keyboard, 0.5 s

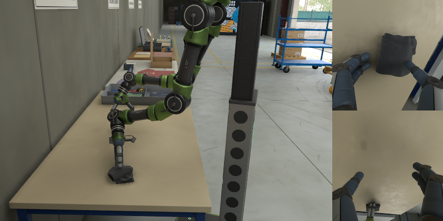R -248 629 1702, 10 97 -21, 90 0 43, 110, tips 0 -64 145, 12 63 147, -12 63 147. L -206 699 1247, 8 90 -42, 17 -43 -89, 78, tips 0 48 145, 12 -47 147, -12 -47 147. Base. Camera 1556, 1 32 95, 100 -2 0

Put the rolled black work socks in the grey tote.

L> f7 s2 i8 j2 x1
